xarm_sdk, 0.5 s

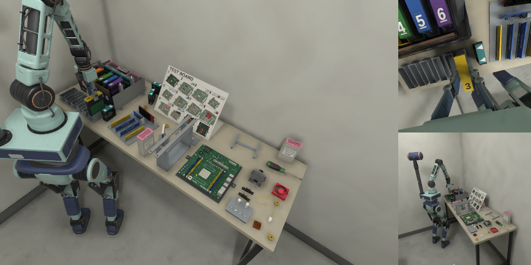R 365 -57 153, 0 0 -100, -56 -83 0, 26. Base. Camera -658 -559 1009, 68 -8 -73, -1 -99 11
arm.set_servo_cartesian([364.6, -57.1, 153.1, 179.8, 0.0, -34.4])
arm.set_gripper_position(158)
base.move(0.0, 0.0, 0.0)

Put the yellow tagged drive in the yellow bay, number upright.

arm.set_servo_cartesian([364.6, -57.1, 164.6, 179.9, 0.0, -34.4])
arm.set_gripper_position(103)
base.move(-0.1, -0.1, 0.0)
